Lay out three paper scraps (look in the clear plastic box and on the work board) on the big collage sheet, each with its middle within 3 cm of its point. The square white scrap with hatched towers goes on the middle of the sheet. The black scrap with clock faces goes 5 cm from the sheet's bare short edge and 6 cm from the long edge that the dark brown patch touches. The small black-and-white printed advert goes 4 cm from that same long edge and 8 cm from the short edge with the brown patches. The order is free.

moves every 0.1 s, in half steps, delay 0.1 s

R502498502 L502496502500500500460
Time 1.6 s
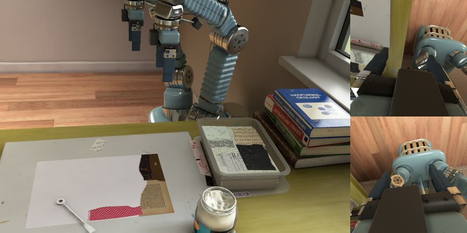C531 R470605553500600500478500597094e491584620 L499599480500600500478500597094e549581526

L491502493500504502460
L475514477500508502460
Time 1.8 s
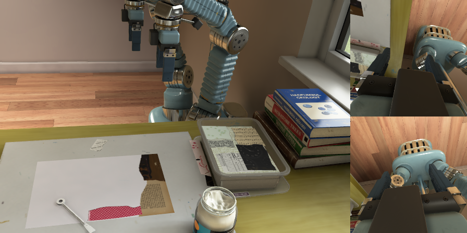C531 R470606553500600500478500597094e491584620 L499599479500600500478500597078e549581526

R500496502 L455526459498514504460
L441534443499520506465
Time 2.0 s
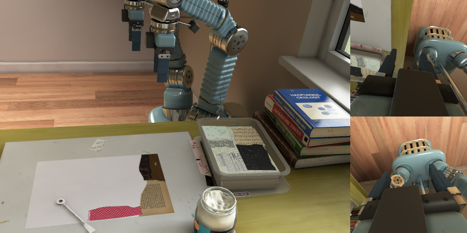C531 R470606553500600500478500597094e491584620 L495601476499600500481500598050e549581524

L432538436499524508500
L428540432499524510500
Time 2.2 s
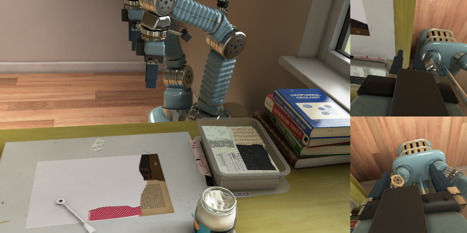C531 R470605553500600500478500597094e491584620 L489606469497600500489499599022e546582517

L426540432499524510500
L426542432499524508500
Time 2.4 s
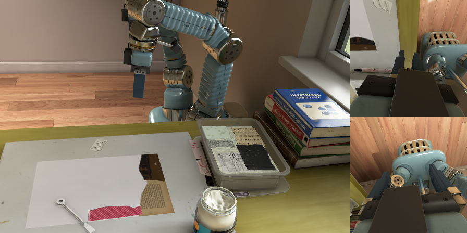C531 R470605553500600500478500597094e491584620 L483609464494600501496499600022e543583509

L426542432499524508500
L426542432499524510500
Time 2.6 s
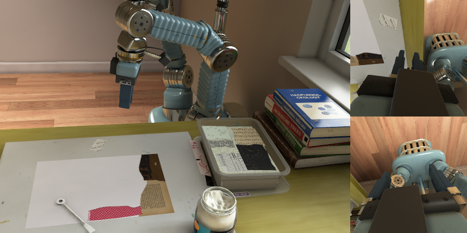C531 R470605553500600500478500597094e491584620 L475614457492600501505499600022e538586501

L434544439499520508500
L448548450499514506500
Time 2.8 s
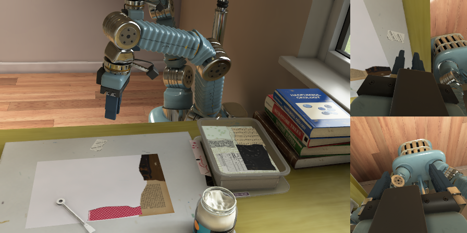C531 R470605553500600500478500597094e491584620 L465620448488599503515499599022e533590492

L464546466498508504500
L477536479
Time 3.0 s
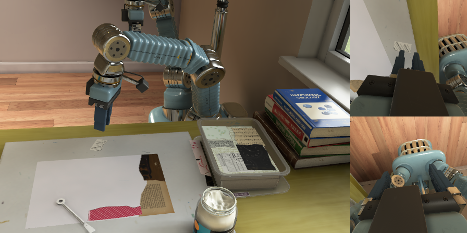C531 R470605553500600500478500597094e491584620 L460626443487599503520499598022e529593487

L491522489
hold
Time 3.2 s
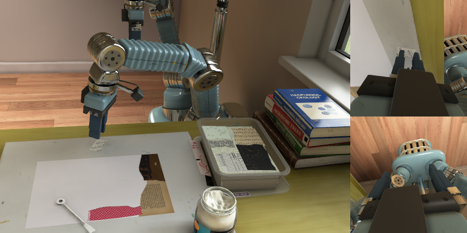C531 R470605553500600500478500597094e491584620 L458629441487599503521499598022e527595485

L500498502
hold
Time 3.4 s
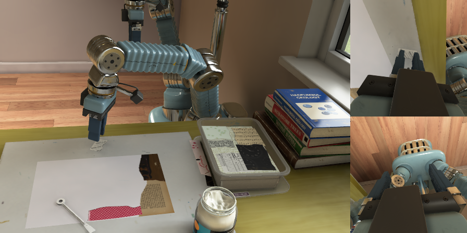C531 R470605553500600500478500597094e491584620 L458630440487599503520500598022e527595484

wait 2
L502494502
L504492504
